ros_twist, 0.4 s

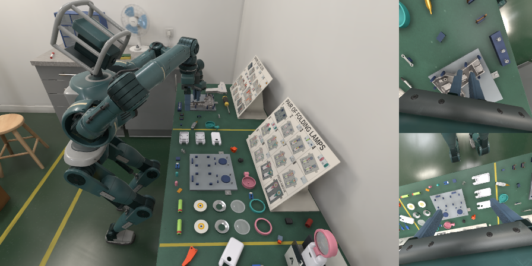R 406 -93 284, 0 0 -100, 0 100 0, 110. L 459 316 76, 1 0 -100, -73 69 0, 16. Base. Camera 411 -849 695, 5 79 -61, 100 -3 4

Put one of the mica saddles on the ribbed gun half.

right_twist: {linear: {x: 0.000, y: 0.000, z: 0.000}, angular: {x: 0.00, y: 0.00, z: 0.00}}
right_gripper: {position: 0.110}
left_twist: {linear: {x: -0.179, y: -0.156, z: -0.003}, angular: {x: -0.01, y: -0.01, z: -1.57}}
left_gripper: {position: 0.016}
cmd_vel: {linear: {x: 0.000, y: 0.000}, angular: {z: 0.000}}
